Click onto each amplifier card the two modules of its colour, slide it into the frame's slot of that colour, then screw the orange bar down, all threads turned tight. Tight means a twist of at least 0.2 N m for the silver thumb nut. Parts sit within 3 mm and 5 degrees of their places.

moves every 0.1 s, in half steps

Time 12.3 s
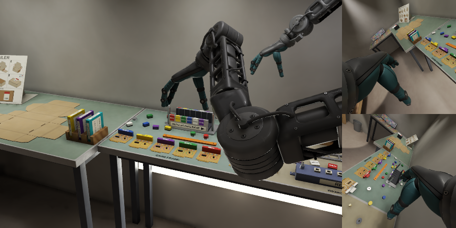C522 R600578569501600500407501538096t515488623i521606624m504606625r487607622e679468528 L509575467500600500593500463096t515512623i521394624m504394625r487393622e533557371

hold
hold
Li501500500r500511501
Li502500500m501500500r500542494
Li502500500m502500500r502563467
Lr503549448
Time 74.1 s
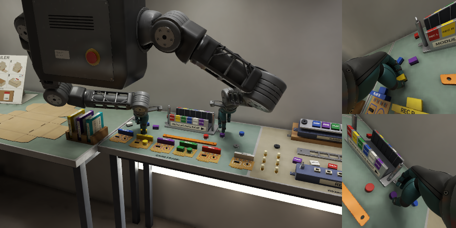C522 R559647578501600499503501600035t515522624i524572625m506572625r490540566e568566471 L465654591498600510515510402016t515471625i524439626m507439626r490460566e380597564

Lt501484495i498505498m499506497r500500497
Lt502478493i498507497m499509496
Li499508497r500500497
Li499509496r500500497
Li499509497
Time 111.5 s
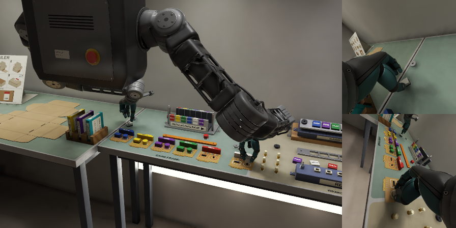C522 R574649515500600499437501578016t514530624i523559626m506562625r490543556e543570431 L445648611495600508556510418031t515476625i524431625m506430625r490460566e374584581

R499516505 L498540497t500494500i500505500m500504500
R501514509 L500526500t500495500i500505500m500504500
R501512509 Lt499495500i500505500m500504500
R498510508 Lt499495500i500505500m500504500
R499508503 Lt500500499i500501500m500504500
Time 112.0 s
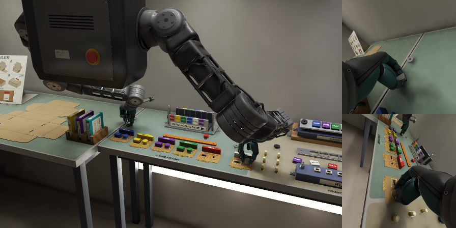C522 R573652517500600499437501578015t514530624i523559626m506562625r490543556e543572433 L445654611494599508556510418017t515469625i524438626m506436625r490460566e375586579

R498508501 Lt500497499i500502500m500501500
Lt501489497i499505498m500503498r500500499
R500506500499500503500 Lt502482494i499508497m500505497r500500497
Lt502478492i498510496m500508496
Lt502480493r500500497
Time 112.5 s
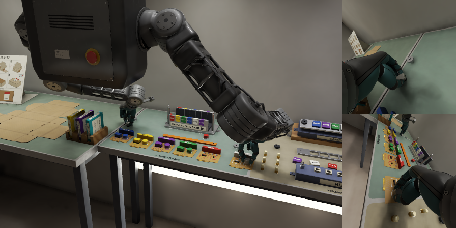C522 R574653517499600499437500578015t514530624i523559626m506562625r490543556e544572434 L445654611494599508556510418014t515467624i524438625m507437625r490460563e375586579

Lm499509497r500500497
hold
Lr500500497
L497500499
Lr500499497
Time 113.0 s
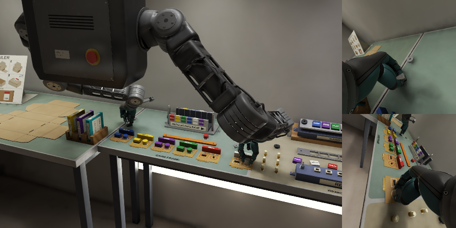C522 R574653517499600499437500578015t514530624i523559626m506562625r490543556e544572434 L445654611494599508556510418014t514467624i523439625m506437625r490459559e375586579

hold
hold
Rt502522492i498488495m500490495 Lr500499499
R496508498t503529488i498484493m500486493
R496510498t504530487
R495514496 Lr500499499
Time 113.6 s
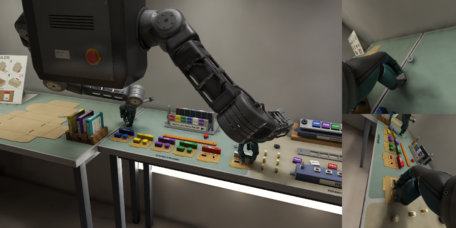C522 R574653517500600500437500578014t514530624i525557625m507561624r490543556e544572434 L445654611494599508556510418014t514467624i523439625m506437625r490458557e375586579

R494518494 L498500501
R492524491t504530488i496486495
R491528489
R490530487
R490526487
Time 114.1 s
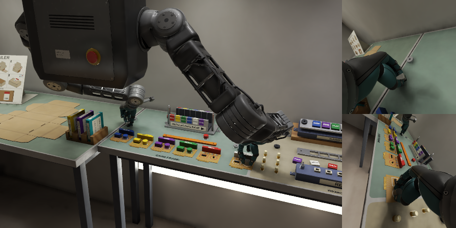C522 R574654517500600500438500578014t513530623i525557625m507562624r490543556e543573434 L445654611494599508556510418014t514467624i523439625m506437625r490457556e375586579

hold
hold
R496514493t504523492i497490496m499489496 L495496499
R499504498t501508498i499496499m500496499 L495490496
R501500497t500499500i500501500m500501500 L494482483
R502496496t500497500i500503500m500503500 L496476463e491498501
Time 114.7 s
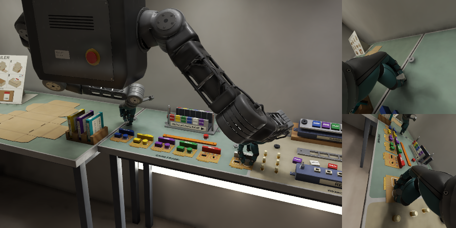C522 R574654517499600499437500578018t513529624i526559625m507563624r490543556e543573434 L445651609494599508556510418014t514467624i523439625m506437625r490457556e374586579

R502478496t500496500i500505500m500504500 L495466442e489500497
R499460498t501491500i500515499m500511500r500498504 L496460432e491504494
R497458499t502493501i499513500m500508501r500497506 L497464438e495502496
R495468499t502497501i499507500m499504501r500498508 L501472452499500498500e511466538
R495474499i499501500 L500478465e527434570
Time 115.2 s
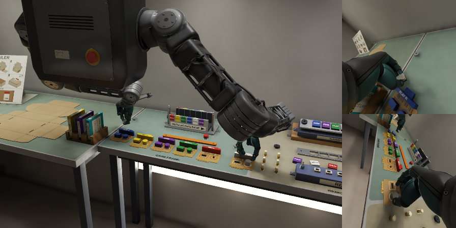C522 R573646516499600499437500578037t515521624i525573625m506573625r490540563e543570431 L444643594495600508556510417014t514467624i523439625m506437625r490457556e373584581

R497474502r500501504 L497478472e533426573
R490464499i499500500e501482486 L496480467e537434557
R478436495r500500501 L497478460e542436549
R466410495e477478467 L497480464499500503500e539446537
R459400494e461500470 L497488480e524470520
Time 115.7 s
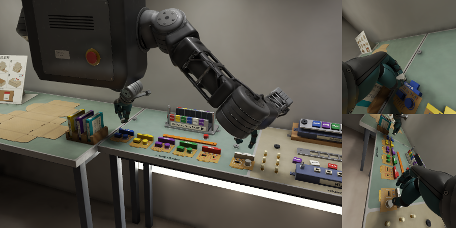C522 R568631516500600499438500578036t515521625i524573625m506572625r490540566e541565426 L443638586494599509556510418014t514467624i523439625m506437625r490457556e382568596

R458410493500500500500e451520481
R462436491e456526489
R472462496e471516494
R486484497
hold
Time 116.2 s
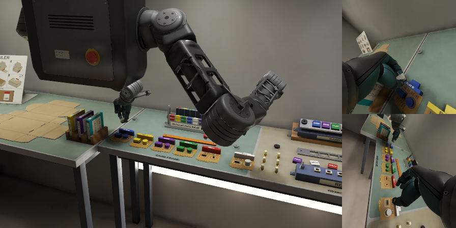C522 R561618514500600499438500578036t515521625i524573625m506572625r490540566e532569423 L443638586494599508556510418014t514467624i523439625m506437625r490457556e383566596

hold
hold
hold
B500495497
B500484489
B500470479
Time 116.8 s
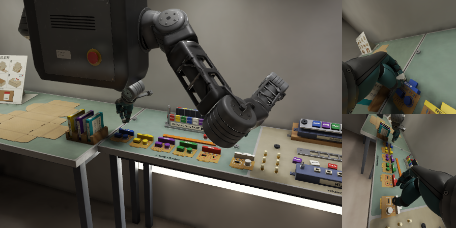C522 R564619511499600500439500579036t515521625i524573625m506572625r490540566e534569421 L447638585494599508554511417014t514467624i523439625m506437625r490457556e386567596

R508498498 B500456470
B500445463
L503500498 B502438458
B504434455
B506433455
